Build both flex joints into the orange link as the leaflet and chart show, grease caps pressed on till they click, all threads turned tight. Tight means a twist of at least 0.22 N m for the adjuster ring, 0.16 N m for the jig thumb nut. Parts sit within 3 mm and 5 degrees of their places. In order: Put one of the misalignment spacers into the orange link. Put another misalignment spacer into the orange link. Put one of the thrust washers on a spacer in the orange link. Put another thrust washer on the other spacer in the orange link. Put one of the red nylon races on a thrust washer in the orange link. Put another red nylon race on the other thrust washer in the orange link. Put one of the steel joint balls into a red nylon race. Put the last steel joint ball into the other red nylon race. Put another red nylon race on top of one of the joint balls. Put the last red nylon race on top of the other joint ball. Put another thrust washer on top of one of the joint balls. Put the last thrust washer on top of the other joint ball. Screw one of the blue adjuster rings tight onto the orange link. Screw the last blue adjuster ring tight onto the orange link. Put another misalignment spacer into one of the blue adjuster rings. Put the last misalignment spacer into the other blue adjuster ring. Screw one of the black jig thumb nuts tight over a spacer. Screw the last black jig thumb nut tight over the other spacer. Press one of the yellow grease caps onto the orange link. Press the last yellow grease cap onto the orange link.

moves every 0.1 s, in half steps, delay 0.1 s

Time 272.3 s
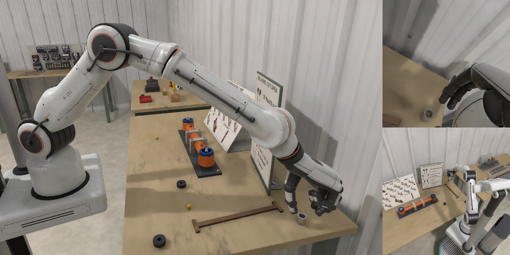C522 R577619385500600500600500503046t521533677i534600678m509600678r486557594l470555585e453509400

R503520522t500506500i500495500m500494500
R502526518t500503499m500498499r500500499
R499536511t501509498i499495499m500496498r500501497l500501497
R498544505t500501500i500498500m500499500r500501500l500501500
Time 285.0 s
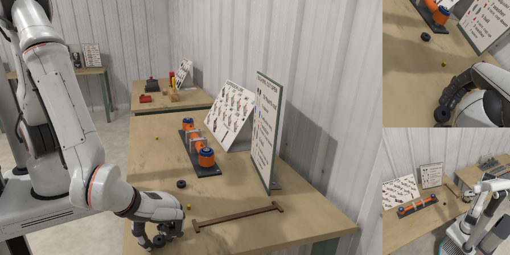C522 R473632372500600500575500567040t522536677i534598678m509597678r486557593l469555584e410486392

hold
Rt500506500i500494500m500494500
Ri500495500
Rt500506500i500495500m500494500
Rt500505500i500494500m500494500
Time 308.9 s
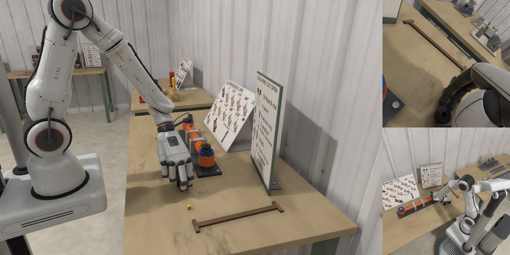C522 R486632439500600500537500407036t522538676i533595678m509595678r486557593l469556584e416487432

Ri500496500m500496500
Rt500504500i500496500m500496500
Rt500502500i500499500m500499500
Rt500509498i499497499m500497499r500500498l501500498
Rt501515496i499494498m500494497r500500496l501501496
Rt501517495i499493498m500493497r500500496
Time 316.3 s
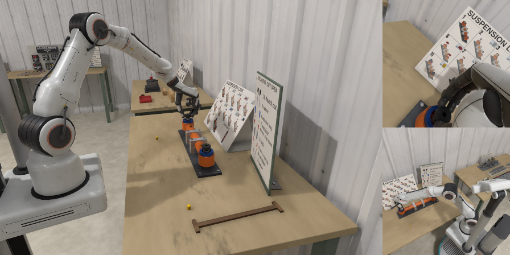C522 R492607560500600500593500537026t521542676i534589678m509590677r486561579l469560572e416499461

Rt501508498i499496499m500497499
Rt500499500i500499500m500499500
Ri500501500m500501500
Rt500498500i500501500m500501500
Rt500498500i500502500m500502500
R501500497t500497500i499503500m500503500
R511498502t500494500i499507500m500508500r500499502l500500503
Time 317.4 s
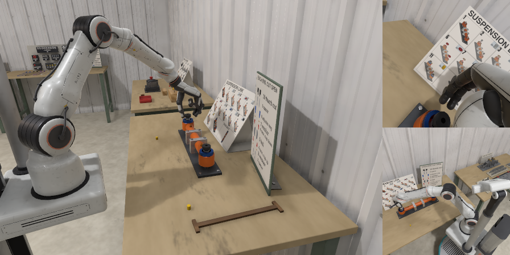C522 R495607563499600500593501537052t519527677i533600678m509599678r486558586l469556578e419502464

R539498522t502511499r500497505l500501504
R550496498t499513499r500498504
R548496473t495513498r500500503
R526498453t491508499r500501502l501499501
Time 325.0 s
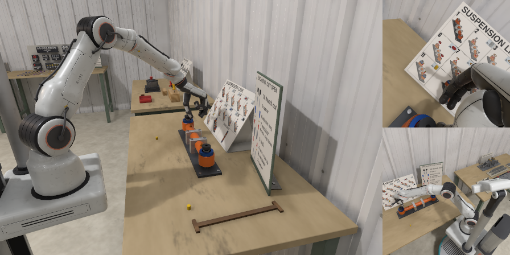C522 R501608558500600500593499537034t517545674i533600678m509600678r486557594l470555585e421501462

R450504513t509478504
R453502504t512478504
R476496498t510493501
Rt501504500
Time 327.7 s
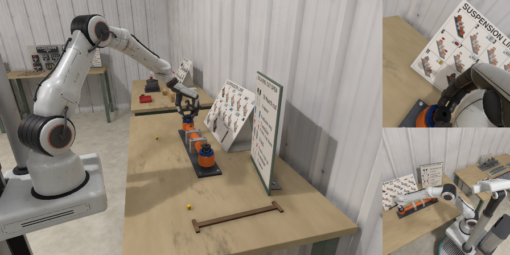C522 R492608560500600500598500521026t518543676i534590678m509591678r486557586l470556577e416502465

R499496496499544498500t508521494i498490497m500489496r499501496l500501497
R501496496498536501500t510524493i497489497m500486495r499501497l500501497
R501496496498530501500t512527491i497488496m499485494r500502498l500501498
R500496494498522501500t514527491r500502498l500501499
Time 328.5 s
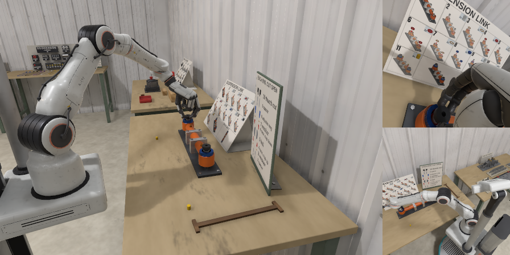C522 R492608560500600500599500484024t515544675i534590678m509588677r485561580l469559572e417508472

Rt508514497i498493498m500495498
Rt499500500i500499500m499500500r500499500
Rt500499500i500501500m500501500
Rt501499500i500502500m500501500
Rt501499500i500502500m500502500
Rt501498500i500503500m500503500
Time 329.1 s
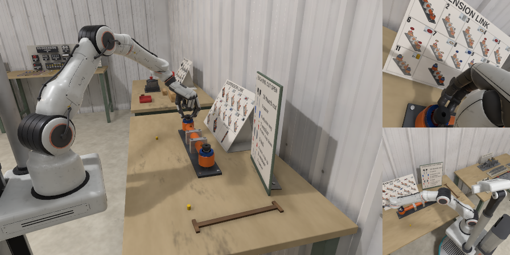C522 R492608560500600500599500483029t514541676i534592678m509590677r485560580l469559572e417508472

R497488499t504492500i500507500m500509500r500499505l501498504
R497472497t506492500
R491460493500496500500i499504500r501496506l501497508
R478462486500492500500t503499501r500499508l500499505
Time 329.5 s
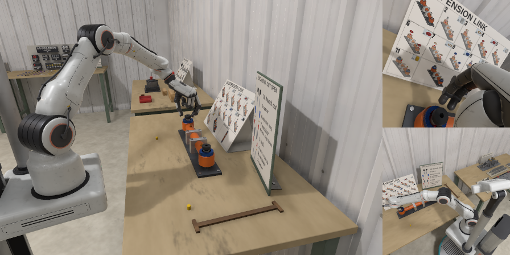C522 R491604560500600500599500484044t519533676i534599678m509599677r486559584l469557576e416507472

R459474480500486500500l500500504
R442490472500480500500r500501505l501500502
R428508463500474500500r500500503l501500502
R423524461500472500500m500500501l501500502
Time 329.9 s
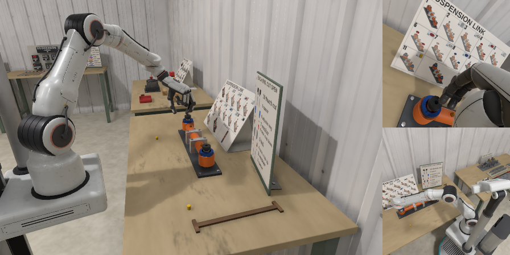C522 R481601555500600500600500497045t521533677i533599678m509600677r486557592l469556582e411499464

R419538460498472501500l500500502
R414550460499470503500l500499502
R414554458501468502500
R415554457501468502500
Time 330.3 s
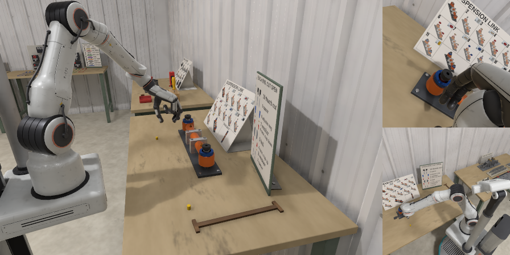C522 R463610547501600500598499520045t521533677i533599678m509600678r486557594l469556584e404491454

R428544463501474502500l501500500
R450532473499482503500
R471518484499490503500
hold
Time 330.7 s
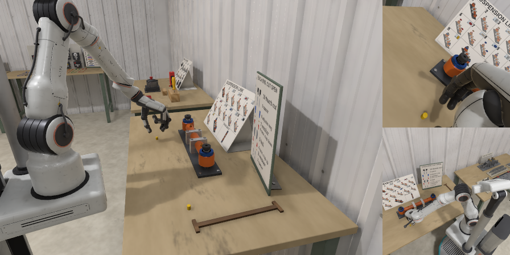C522 R449620540501600500593499537045t521533677i533599678m509600678r486557594l470555584e399488448

hold
hold
hold
hold
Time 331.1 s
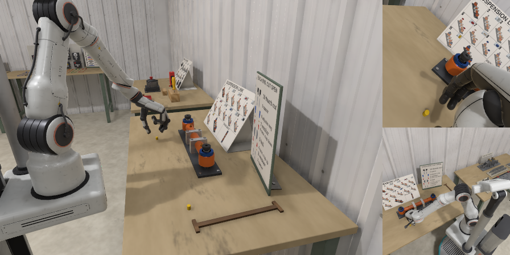C522 R449620540500600500593500537045t521533677i533599678m509600678r486557594l470555584e399488448

hold
R502500499
hold
hold
hold
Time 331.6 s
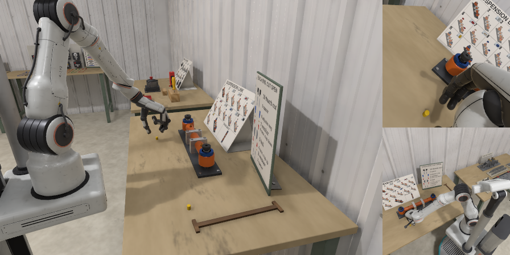C522 R449620541500600500593500537045t521533677i533599678m509600678r486557594l470555584e399488448

R499502503t500506500i500495500m500494500
R498506507t500512500i500489500m500488500
R499510509t500512500i500488500m500488500
R499510509t501507498i500497499m500496498r500500499l500500499
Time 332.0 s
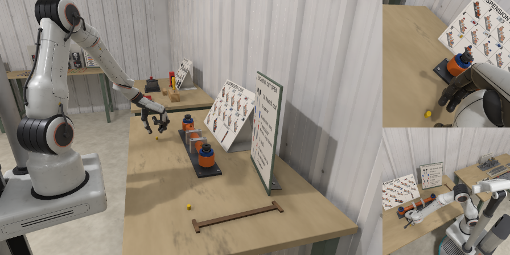C522 R449621542500600499593500537028t521542677i533591678m509591678r486557594l470555584e399489450

R499510511t501500500i500499500m500498500r500499500l500500501
R500510513t500501500i500499500m500498500r500499500l501500500
R499512511t501511497i499493498m500493498r500501497l500500498
R498514507t500501500i500499500m500499500r500501500l501500500
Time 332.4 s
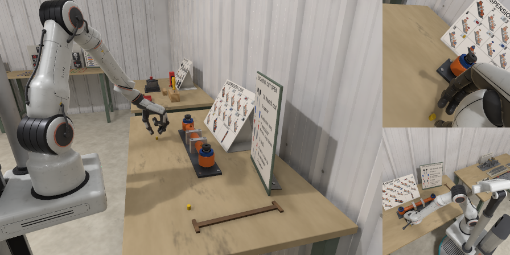C522 R449624545500600499593500537020t522546676i533588678m508586678r486556594l470555584e400490453

R498514505t500502499i500499500m500499499
R499514503t500506499i500497500m500497499r500500497l500501498
R500514500t500498501i500501501m500501501r500500501l500500501
R499512498t500501500i500499500m500499500r500500499l500500499
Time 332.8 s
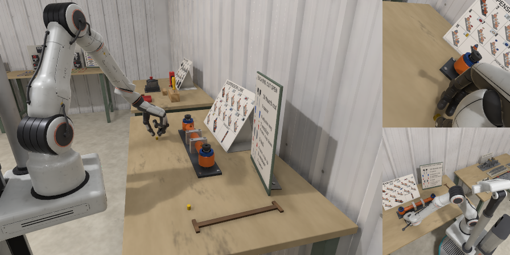C522 R449628546500600499593500537008t522554674i533584677m508582676r486557591l470556583e401492456

Rt499493502i501502501m500504502r500500502l500499502
Rr500500501l500500501
R499498498
Ri500501500m500501500
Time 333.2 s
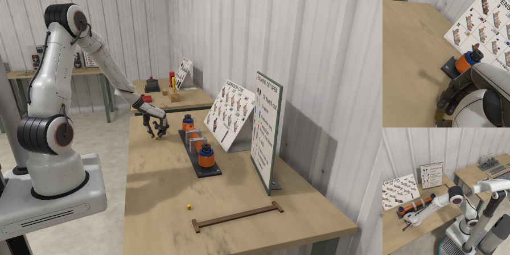C522 R449629546500600500593500537018t521547677i534586678m509586678r486557594l470555585e401493457

R499500498
R501506497
R501512497
R499514498
R499512498
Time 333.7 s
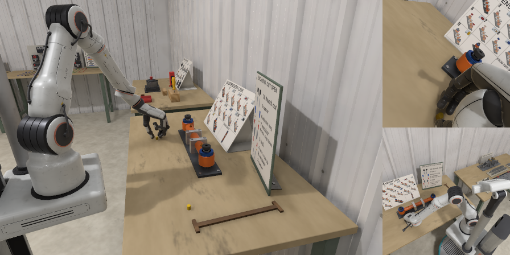C522 R449631546500600500593500537019t521547677i534587678m509587678r486557594l470555585e401494459

R499510498
R499508498
hold
Rt501500500
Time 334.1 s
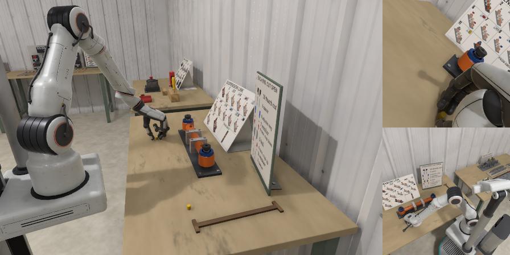C522 R449632546500600500593500537019t520546677i534586678m509587678r486557594l470555585e402494460

hold
hold
R499502496t502501500
R499498496
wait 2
Rt499502500i500497500m500497500
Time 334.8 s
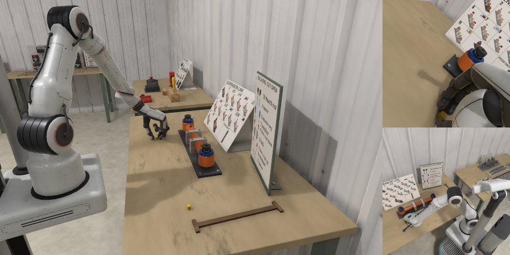C522 R449632546500600500593500537019t522547677i534587678m509587678r486557594l470555585e401494459

Rt499505500i500495500m500495500
R499498498i500494500m500494500
Rt500505500i500494500m500494500
Rt500504500i500494500m500494500
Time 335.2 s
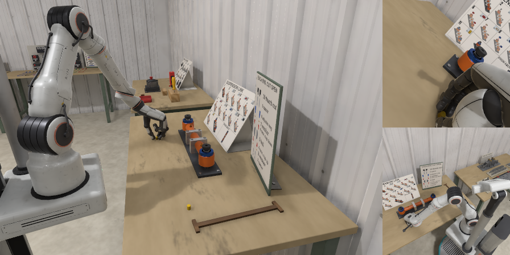C522 R449632546500600500593500537009t521551677i534581678m509581678r486557594l470555585e401494459

Rt500504500i500494500m500494500
Rt500501499i499498499m500499499
Rt500505498i499498498m500498498r500500498l501500498
Rr500500496l501501496
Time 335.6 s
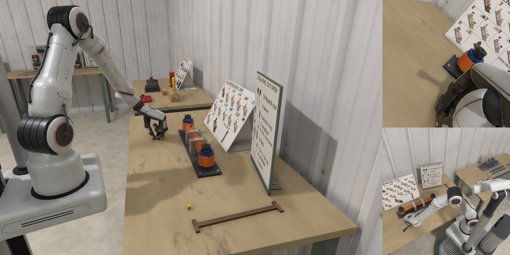C522 R449632546500600500593500537003t521553677i534577678m509577678r486557594l470555585e401494459

Ri499497499r500500496
Rr500500496l501501496
Rr500500496l500501497
Rr500501496l500500497
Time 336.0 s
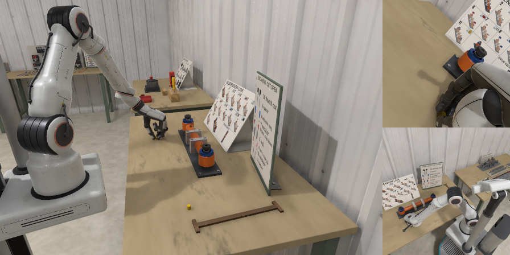C522 R449632546500600500593500537002t521554676i534577678m509577678r486557588l470557580e401494459

Rl500501497
R499494498r499501498
R499490498
R501480497r499501499
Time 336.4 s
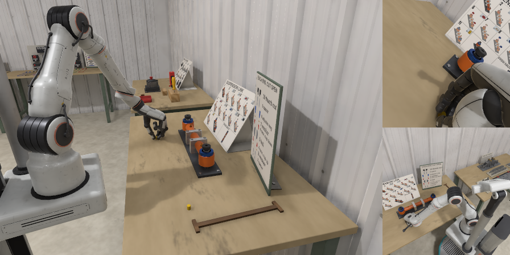C522 R449632546500600500593500537002t521554676i534577678m509577678r486558585l469558576e401494459

R503468497
R515454495
R532444493
R566444488
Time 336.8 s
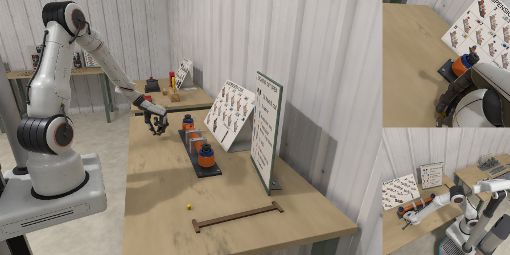C522 R451624546500600500593500537002t521554676i534577678m509577678r486559584l469558576e401492455

R595452480
R612460476
R617458479
R619458478
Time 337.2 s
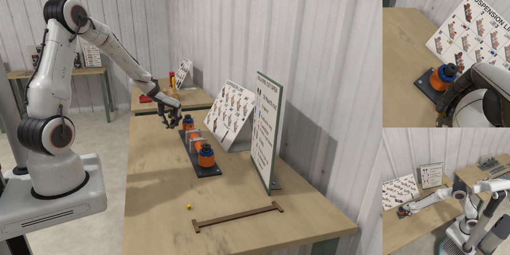C522 R472614542499600499593501537002t521554676i534577678m509577678r486559584l469558576e406490449

R610460477
R586468481
R557480487
R527490493
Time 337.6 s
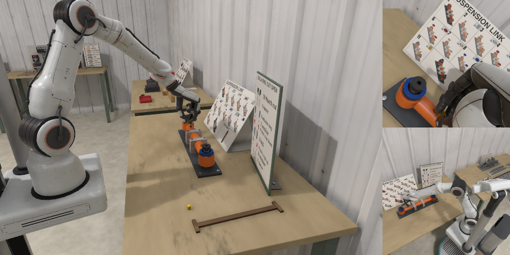C522 R494606538499600499593501537002t521554676i534577678m509577678r486559584l469558576e413491448

hold
R497496499
hold
hold
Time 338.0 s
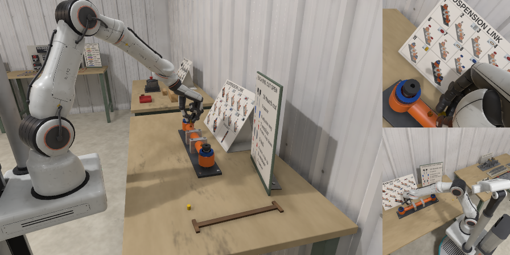C522 R496606538500600499593500537002t521554676i534577678m509577678r486559584l469558576e414491448

hold
hold
R497498497
hold
hold
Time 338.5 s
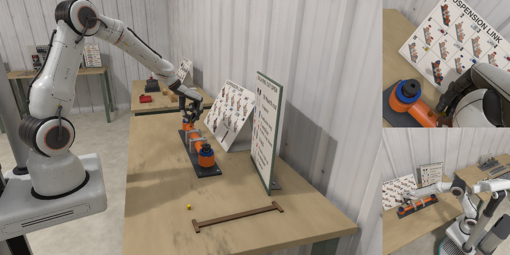C522 R496606538500600499593500537002t521554676i534577678m509577678r486559584l469558576e414491448

hold
R500506513
R502514525
R500516519
R499512504
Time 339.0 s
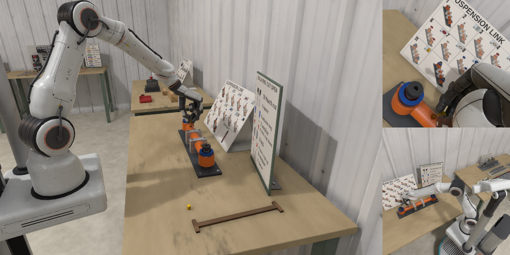C522 R496608541500600499593500537002t521554676i534577678m509577678r486559584l469558576e415492450

R499508496502500499500
R499508496
R499506498
R499504498
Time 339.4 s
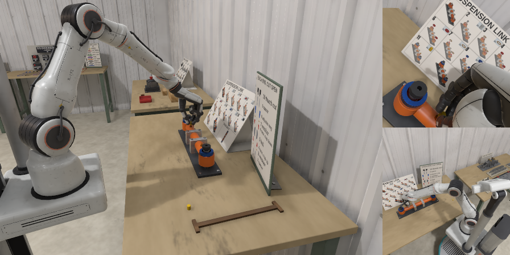C522 R496611541500600500593500537002t521554676i534577678m509577678r486559584l469558576e416494452

R499502496
hold
hold
R499500498t500506498m500497499
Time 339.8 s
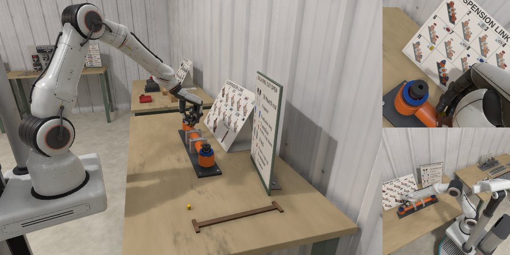C522 R496611541500600500593500537002t521554676i533577678m509577678r486559584l469558576e416494452

R499502498t501511497i499495499m500495498r500501499
R499504498t501516495i499492497m500493497r500501498l500500498
R499506498r500501497l500501497
R501510496r500501497
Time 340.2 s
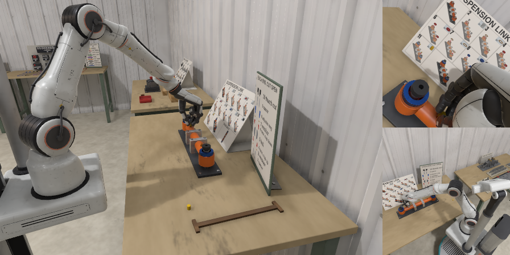C522 R496612542500600500593500537000t521554676i534576678m509576677r486559583l469558576e416494452

R501512496i498494498r500502498
R499512498t502516495r500502498
hold
R501510496
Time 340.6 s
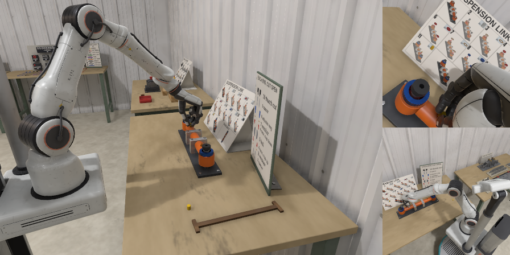C522 R496612542500600500593500537000t521554676i534576678m509575677r486561580l469559573e416494453

hold
R501508497
R501500497
R501492497
R501492497
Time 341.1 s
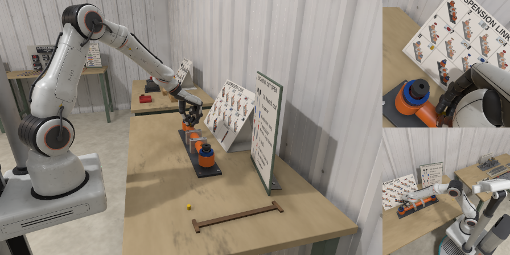C522 R496612542500600500593500537000t521554676i534576678m509575677r486561580l469559573e416494452

R501492497
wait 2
Rt502513495i498494497m499496497r500499500
Rt501504498i499501499m500503499r499500504l501499502
Rt500494500i501510501m500510500r500495508l501497508
Rt500490501i501510501m500513502r500498507l501497510
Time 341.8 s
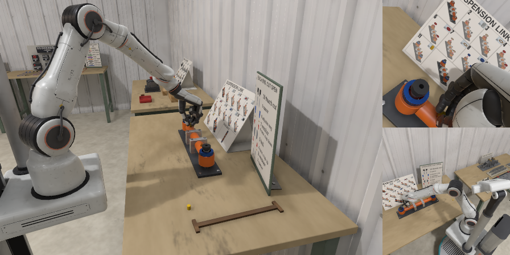C522 R496612541500600500593500537003t521554676i534578678m509577676r486560582l469558575e416494452

Rt500490501i500510501
R499494496i499504500r500500503l501499503
R498480494t500498500m500501500r500500503l501500502
R499464490r500500503
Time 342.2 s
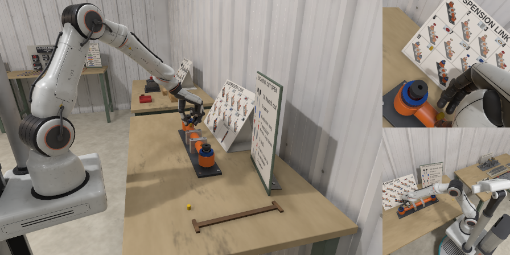C522 R496611541500600500593500537024t521544677i534589679m509588678r486558589l470555583e416494452

R499460473500498500500t500501500r500500503
R498468450500496500500
R499482418501494502500r500499502
R499492392501492502500
